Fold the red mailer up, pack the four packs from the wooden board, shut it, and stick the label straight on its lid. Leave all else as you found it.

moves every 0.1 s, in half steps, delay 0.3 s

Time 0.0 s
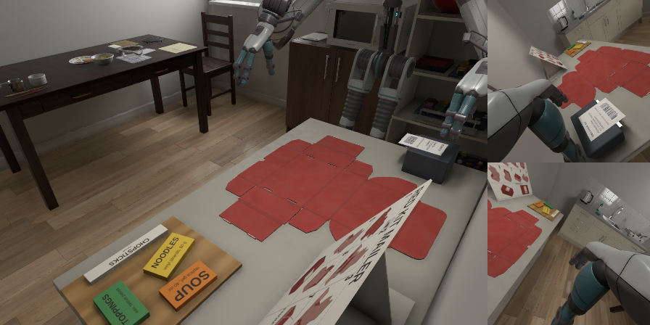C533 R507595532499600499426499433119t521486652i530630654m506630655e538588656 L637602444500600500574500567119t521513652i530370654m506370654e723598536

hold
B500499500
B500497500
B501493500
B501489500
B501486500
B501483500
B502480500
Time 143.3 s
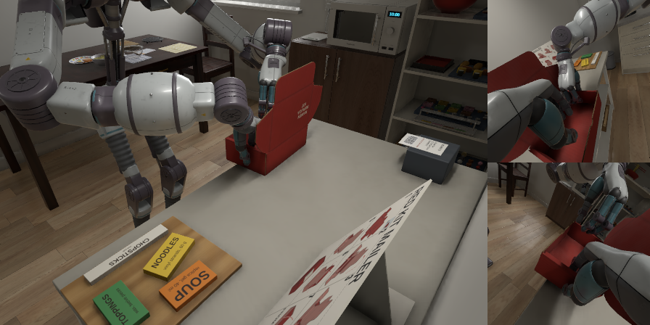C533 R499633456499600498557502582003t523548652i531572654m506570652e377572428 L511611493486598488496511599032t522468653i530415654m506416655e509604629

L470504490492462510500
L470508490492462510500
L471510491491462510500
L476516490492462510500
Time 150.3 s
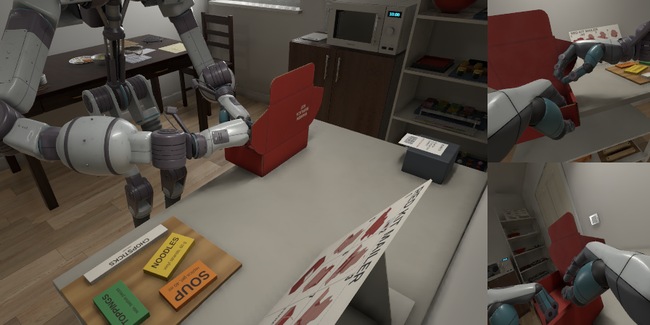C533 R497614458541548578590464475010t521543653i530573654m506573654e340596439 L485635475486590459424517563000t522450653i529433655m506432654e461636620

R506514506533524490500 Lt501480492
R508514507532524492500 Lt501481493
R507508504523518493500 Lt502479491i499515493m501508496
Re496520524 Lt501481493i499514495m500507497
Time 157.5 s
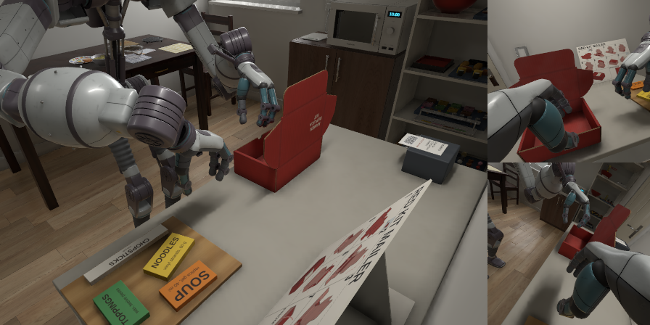C533 R468615403492599508566499575070t521513653i530603654m506603655e356560420 L503606470487590459424517563051t521477653i530406654m506406654e479628603

R456524402494472494500t500488500i500511500m500511500 L578498559518526489500
R460546417494476494500t500489500i500511500m500511500e547492505 L574498556519532487500
R466564436493480496500t500490499i500510499m500511500e544500508 L574500558519534487500
R478548463e530504505 L574498558519532487500
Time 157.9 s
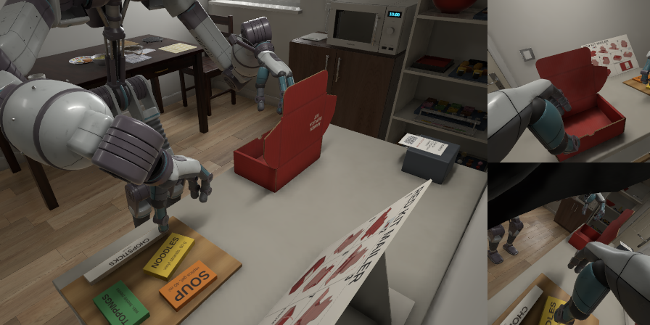C533 R459619383497600503549498587098t521499653i530617655m506617655e362559420 L519603484488593466431517570061t521482653i530401654m506401654e490622615

Re514502502 L571498559521532486500
R501502498497500501500 L571498559521532486500
L571498559519532487500
R499504502 L571502559519532487500
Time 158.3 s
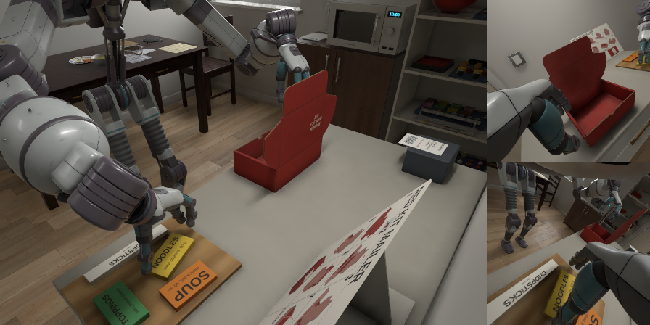C533 R453629371500600501539499592119t521487652i530629654m506629655e370559421 L536603498492598484453510588061t521482653i530401654m506401654e506607628

L569500554519530487500
L544498533513520492500
L517500512
hold
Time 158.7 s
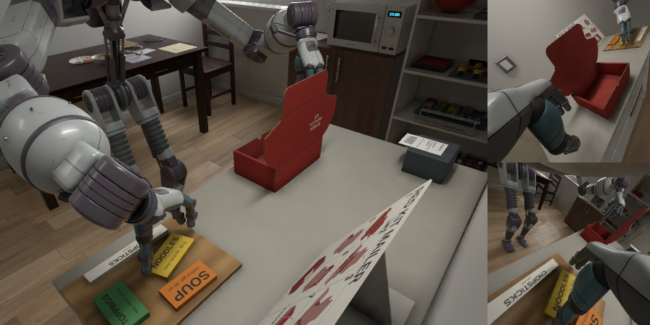C533 R453629371500600500539500592119t521487652i530629654m506629655e370559421 L549603509498600497472503596061t521482653i530401654m506401654e513598634

L498500499
hold
hold
hold
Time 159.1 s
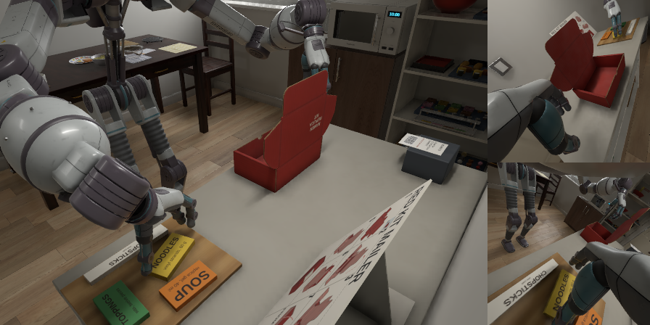C533 R453629371500600500539500592119t521487652i530629654m506629655e370558421 L553603512501600501478499598061t521482653i530401654m506401654e516593636

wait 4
R502500501500516500500t500502501i500494501m500497500
R502500501500532500500t500506501i500491501m500494500
R500500500500540500500t500509501i500489500m500491499
R500498500500540500500t500511501i500490500m500490500
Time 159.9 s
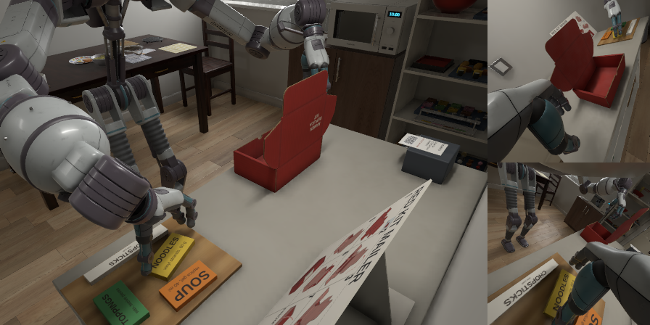C533 R453629371500600500539500592119t521487652i530629654m506629655e370558421 L552603512501600501478499598061t521482653i530401654m506401654e516593636

R501500503500540500500t501510501i500490500m500489500
R503500503501540498500i500490500m500489500e439504495
R503500503501540498500t500503499i500490500m500489500
R502498501501540498500t500501498i500496500m500495500
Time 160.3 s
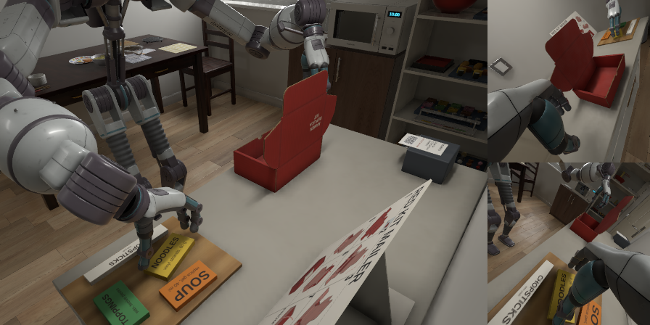C533 R454629371499600500561501580104t521495653i530616655m506620654e361561421 L552603512501600501478499598061t521482653i530401654m506401654e516593636

R502498501499540497500t500505499i500497500m500495500
R502500501498542499500t500508499m500496500
R501500503500540500500t500501500i500498500m500498500
R503500503501540498500t500512500i500490499m500494499
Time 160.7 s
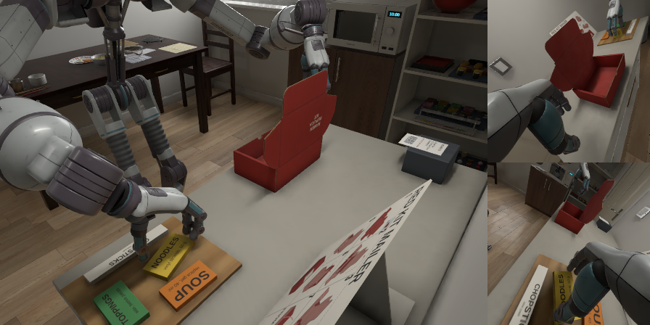C533 R454629372499600500581500559084t522502654i530605655m506608655e349561420 L553603512501600501478499598061t521482653i530401654m506401654e516594636

R501502503501540498500t500502500i500499500m500499500
R502500501498540499500t500504500i500502500e458488501
R502500501498540499500
R503500503500540500500
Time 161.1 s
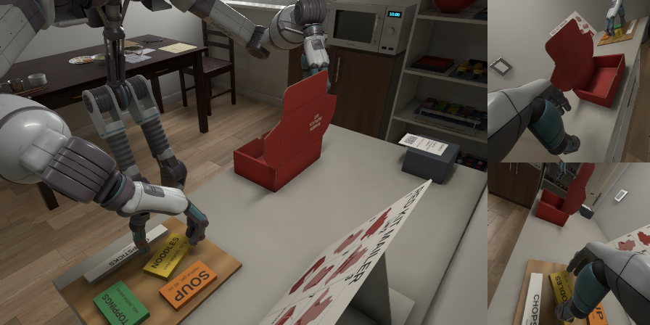C533 R455629372499600500594501534074t522508654i530602654m506604654e339561421 L553603512501600501478499598061t521482653i530401654m506401654e516593636

R501502503500540500500
R502500501498540499500
R502500501498540499500
R501500503501540498500
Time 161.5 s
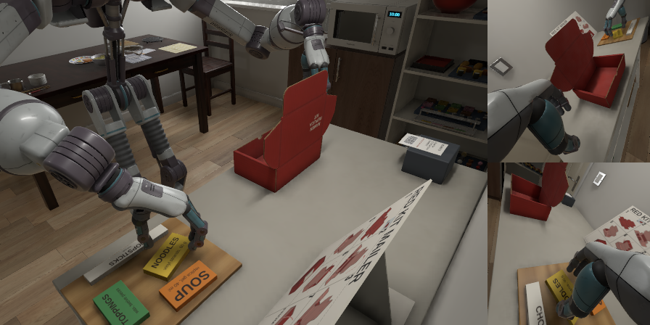C533 R455629372499600500600501506071t522512653i530603654m506604654e332559421 L552603512501600501478499598061t521482653i530401654m506401654e516593636

R501500503500540500500
R502502501498538499500
R504500501498524499500e496492499
R502500501500510500500
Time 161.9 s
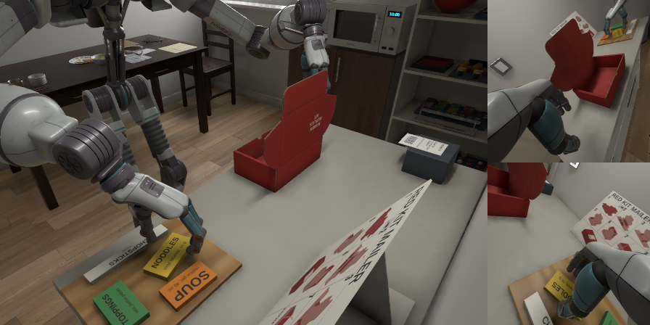C533 R456629373500600500597500477071t522512653i530604654m506604655e327558421 L552603512501600501478499598061t521482653i530401654m506401654e516593636

hold
hold
hold
hold
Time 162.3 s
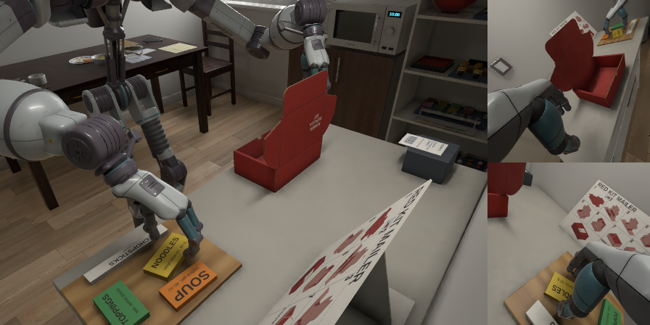C533 R456629373500600500592500460071t522512653i530604654m506604655e326556421 L553603512501600501478499598061t521482653i530401654m506401654e516593636

hold
R498498499
hold
hold
hold
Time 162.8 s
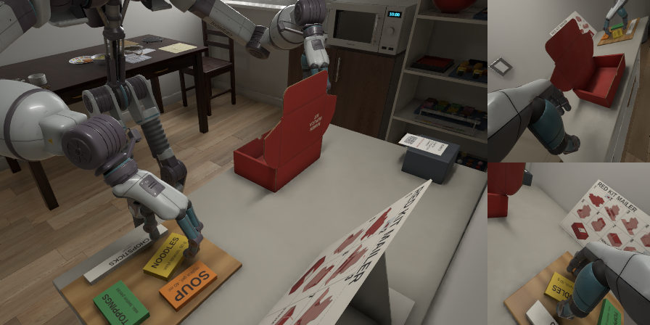C533 R456629373500600500592500460071t522512653i530604654m506604655e326556421 L552603512501600501478499598061t521482653i530401654m506401654e516593636

R502502501t500501500i500499500m500499500
R502506501t500502500i500498500
R500510500t500506500i500496500m500498500
R500512500t499500500i500499500m500499500
R500512500t500499500
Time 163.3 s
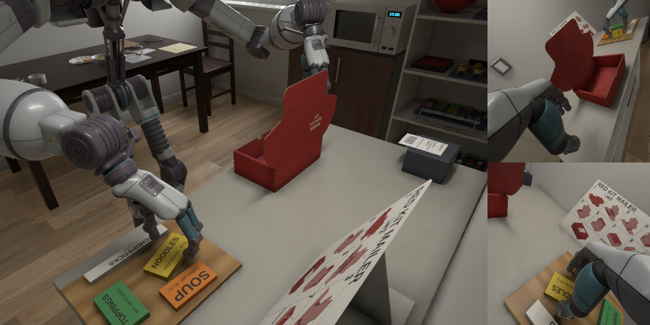C533 R456629373500600500592500460070t522513653i530603654m506603655e326556421 L552603512501600501478499598061t521482653i530401654m506401654e516593636

R500512500
R500512500i500501500
R502512501
R502512501
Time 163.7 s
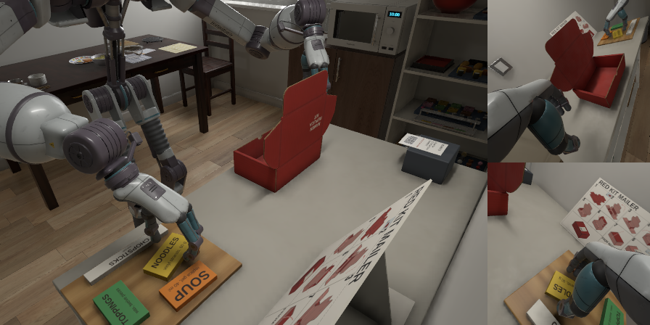C533 R456631373500600500592500460068t521514654i530601654m506602655e326557421 L552603512501600501478499598061t521482653i530401654m506401654e516593636

R500512500
R500510500
R500510500
R500512500
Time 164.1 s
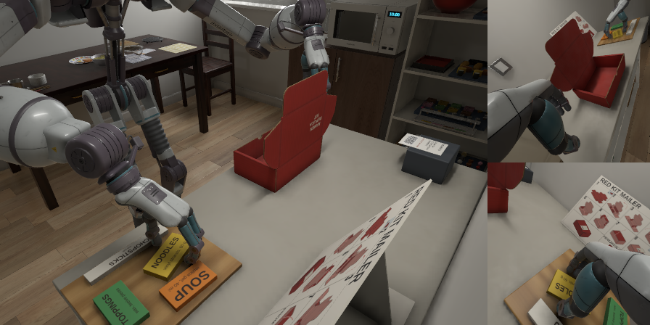C533 R456634373500600500592500460068t522514653i530602654m506602655e327558422 L553603512501600501478499598061t521482653i530401654m506401654e516593636

R500500500
Rm500501500
Rm500501500
hold
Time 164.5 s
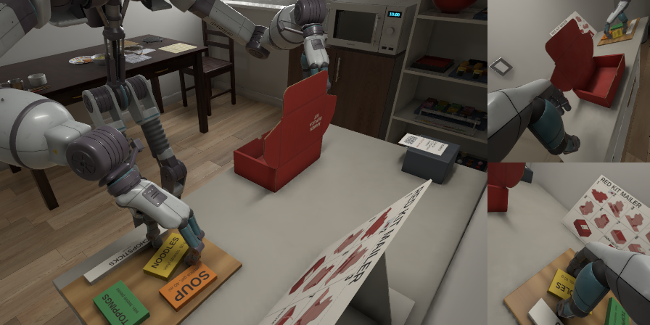C533 R457635373501600500592499460068t522514653i530602654m506602654e327559422 L552603512501600501478499598061t521482653i530401654m506401654e516593636

hold
hold
Rt500501500i500499500m500499500
Rt500505500i500495500m500495500
Rt500508500i500492500m500492500
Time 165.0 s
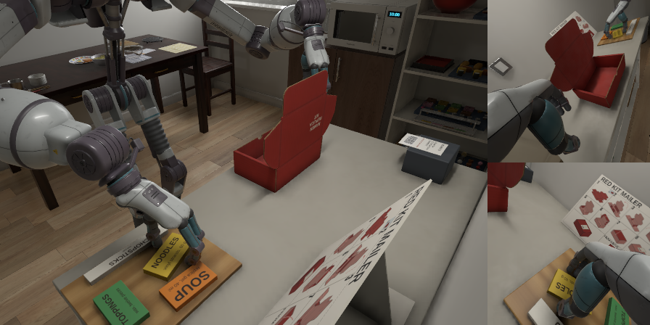C533 R457635373500600500592500460069t522514653i530602654m506603654e327559422 L552603512501600501478499598061t521482653i530401654m506401654e516593636

Rt500510500i500489500m500489500
Rt500505500i500494500m500494500
Ri500499500m500501500
Rt500508498i500498499m500501499
Rt500512498i500495499m500499499
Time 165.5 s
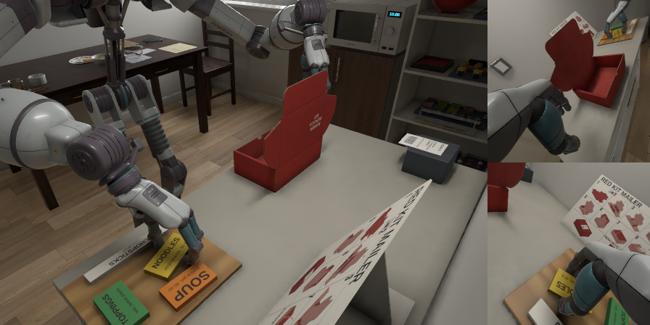C533 R457635373500600500592500460056t522519654i530595655m506595654e327559422 L553603512501600501478499598061t521482653i530401654m506401654e516593636

Rt500510498m500497499
Rt501511499i500491499m500494499
hold
hold
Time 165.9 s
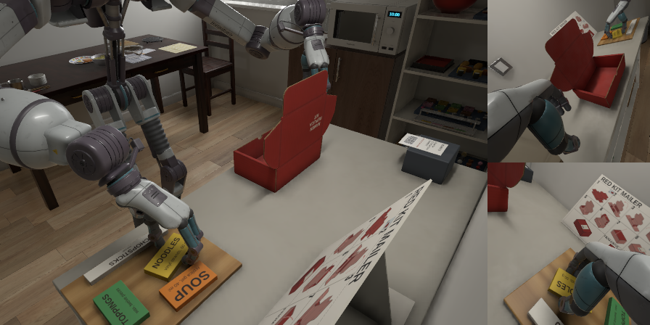C533 R456635373500600500592500460054t521522653i530595654m506596654e327559422 L552603512501600501478499598061t521482653i530401654m506401654e516593636

R501462509500494500500
R506426521500486500500
R515418538500474500500
R519444559500464500500
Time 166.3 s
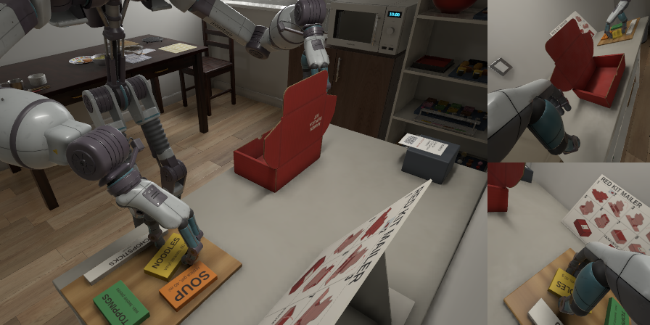C533 R456635373500600500592500460053t522521653i530594654m506595654e327559422 L553603512501600501478499598061t521482653i530401654m506401654e516593636

R522464568502458501500
R524466569502458501500
R526470569502458501500e518492495
R530472571503458499500e523494495
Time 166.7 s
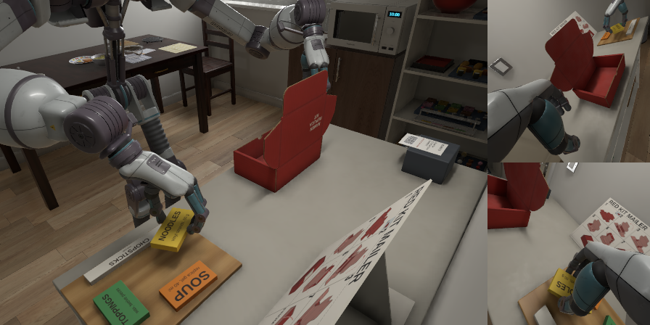C533 R459621382500600499598500479053t522521653i530594654m506594654e326555421 L552603512501600501478499598061t521482653i530401654m506401654e516593636

R531476571503458499500
R536484571502458501500
R540488570500458500500
R543490569500458500500
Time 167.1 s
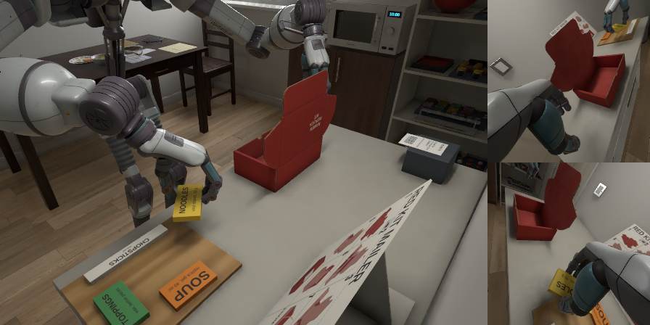C533 R464615396500600500600500509053t522521653i530594654m506594654e329554420 L552603512501600501478499598061t521482653i530401654m506401654e516593636

R541492568502458501500
R541492568502458501500e559508498
R541492568502460501500e561506499
R541492568500460500500e565506500
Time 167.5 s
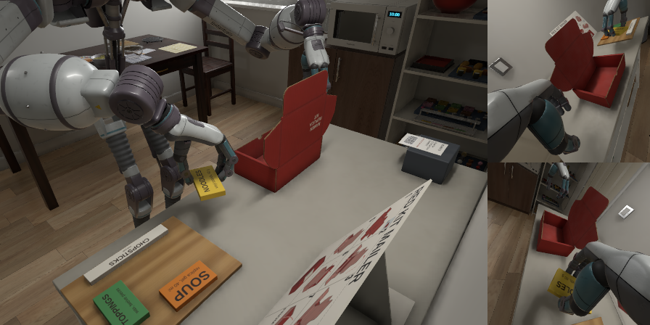C533 R472613410500600499593500538053t522521653i530594654m506594654e338557419 L553603512501600501478499598061t521482653i530401654m506401654e516593636

R543494567500460500500e570508504
R548496566502462501500
R561496570502474501500
R573498579
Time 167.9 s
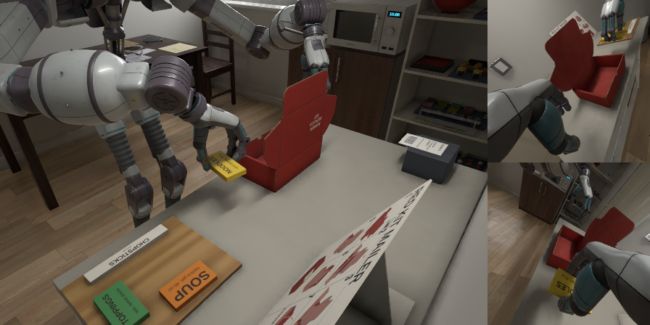C533 R481611424500600499578500563053t522521653i530594654m506594654e350558419 L552603512501600501478499598061t521482653i530401654m506401654e516593636

R581500581e580506513
R583500580e579502515
R583500580e582504520
R582504579e580508526
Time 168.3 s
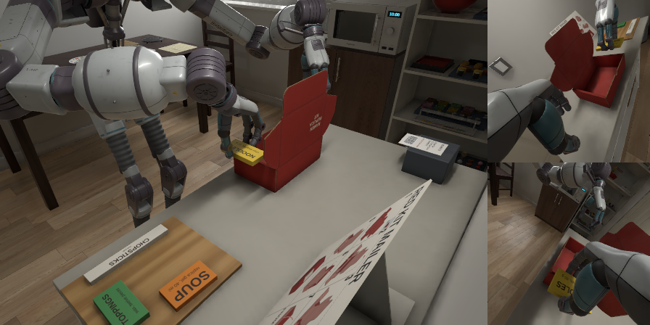C533 R494611440500600500567500574053t522521653i530594654m506594654e366561421 L553603512501600501478499598061t521482653i530401654m506401654e516593636

R575518575e573512528
R563532565
R538528540
hold
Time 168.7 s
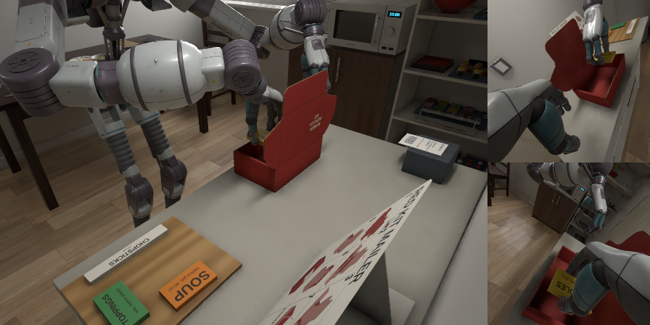C533 R511611456499600500567500574053t522521653i530594654m506594654e383562425 L553603512501600501478499598061t521482653i530401654m506401654e516593636

hold
R496500499
hold
hold
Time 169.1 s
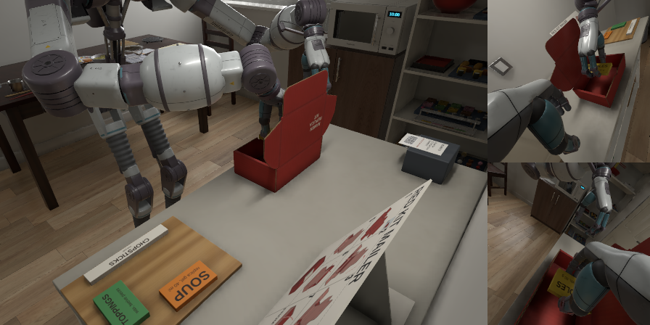C533 R518616463500600500568500574053t522521653i530594654m506594654e392564429 L553603512501600501478499598061t521482653i530401654m506401654e516593636

hold
hold
R500500500
hold
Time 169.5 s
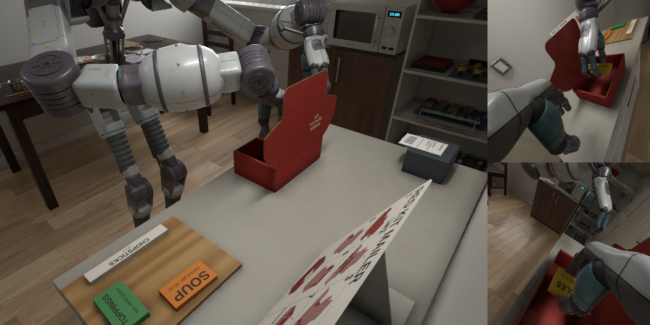C533 R518616463500600500568500574053t522521653i530594654m506594654e391564429 L553603512501600501478499598061t521482653i530401654m506401654e516593636

hold
hold
R500534500
R500568500
R499584502500498500500
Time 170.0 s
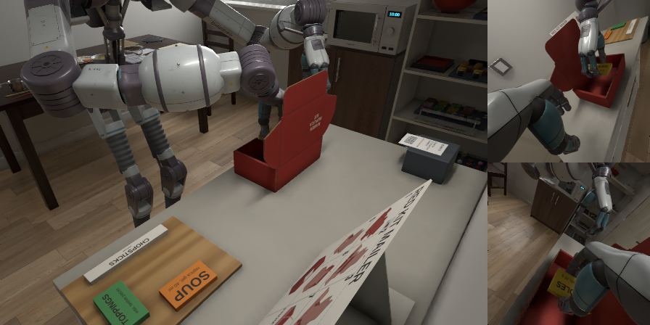C533 R518616463500600500568500574053t522521653i530594654m506594654e391564430 L552603512501600501478499598061t521482653i530401654m506401654e516593636

R502568501e503526511
R502554501
R500546500
R499526502
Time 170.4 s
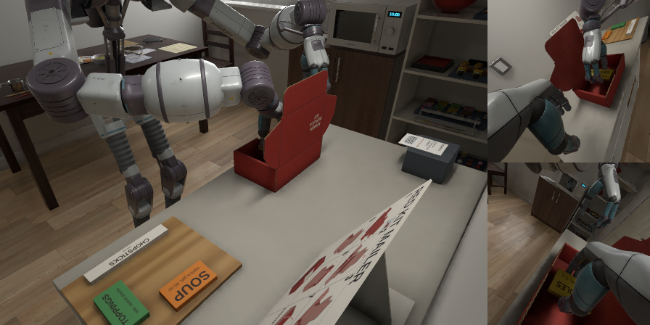C533 R518627463500600501567500574053t522521653i530594654m506594654e391570432 L552603512501600501478499598061t521482653i530401654m506401654e516593636

Rt501509499i500495500m500497500
Rt500503500i500498500m500499500
Rt500499500i500501500m500501500
hold
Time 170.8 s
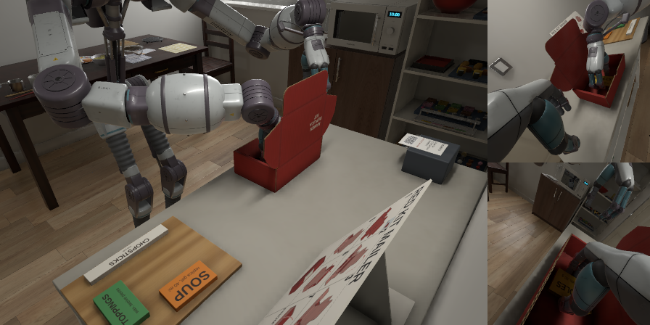C533 R518636463500600500567500574053t522521653i530594654m506594654e392574434 L553603512501600501478499598061t521482653i530401654m506401654e516593636

Rt500499500i500501500m500501500
Ri500501500m500501500
Rt500497500i500503500m500503500
Rt500493500i500506500m500506500
Rt500493500i500507500m500507500
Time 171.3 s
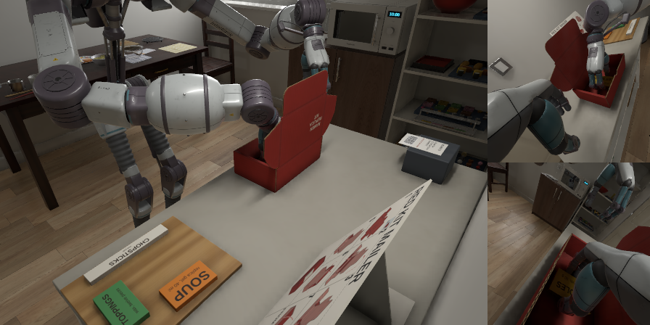C533 R518636463500600500567500574057t521519653i530596655m506596654e392574434 L553603512501600501478499598061t521482653i530401654m506401654e516593636

hold
Rt500498500i500503500
hold
hold
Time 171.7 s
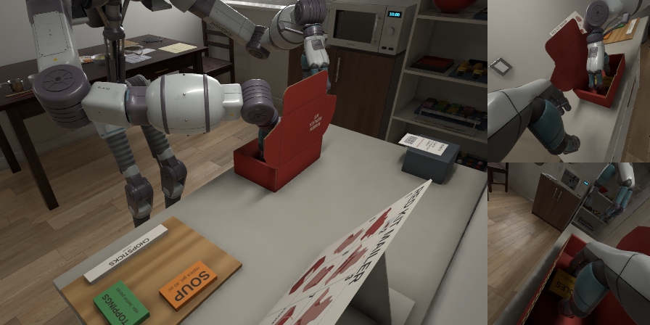C533 R518636463500600500567500574068t521513653i530601655m506601654e392573434 L552603512501600501478499598061t521482653i530401654m506401654e516593636

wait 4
R499500497
hold
hold
hold
R500454500
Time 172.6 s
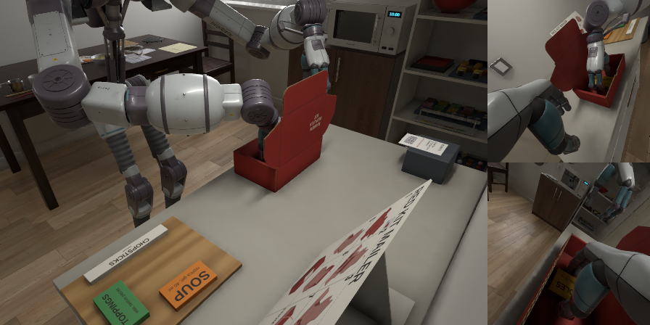C533 R518636463500600500567500574072t521511653i530604655m505604654e392573433 L553603512501600501478499598061t521482653i530401654m506401654e516593636

R498410499
R494384492e494444475
R480400483e485448474
R457428459e459462470
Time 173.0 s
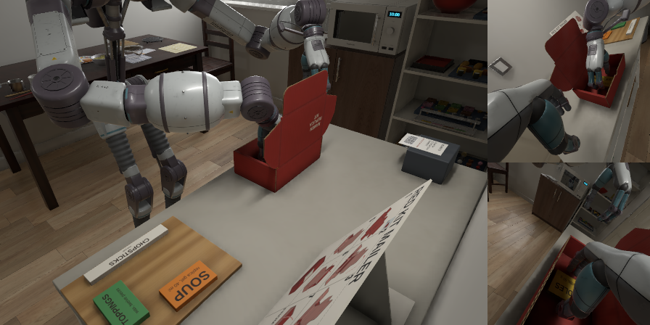C533 R518631462500600500567500574072t521511653i530604655m505604654e391573433 L553603512501600501478499598061t521482653i530401654m506401654e516594636

R433462436t500499500i500502500m500502500e435480468
R418488423e421492472
R417494420e420492476
R418496423t500499500e423490479
